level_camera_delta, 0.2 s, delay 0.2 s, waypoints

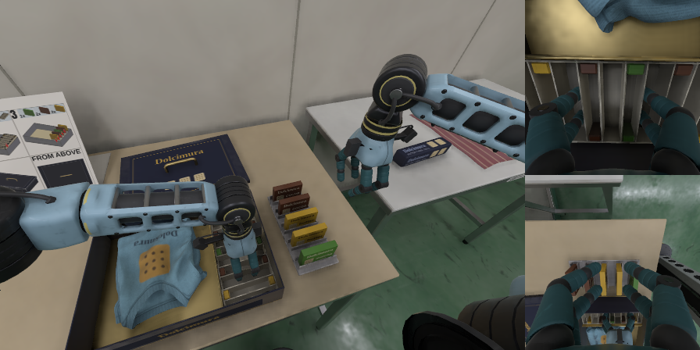R 204 365 327, -1 100 -1, 29 0 -96, 29, tips 18 -23 132, 19 23 131, -19 22 131, -19 -23 131. L -50 527 230, 0 100 -1, -30 1 95, 70, tips 19 42 131, 19 -44 131, -19 -44 131, -19 42 131. Base. Head -17 46. Camera 555, 0 72 69, 100 0 0

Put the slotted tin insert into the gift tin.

R500500500499500501501t501500499i500500500m500500500r500500500 L499500500501501500517t500509500i500492500m500492500r500508500 B500500500
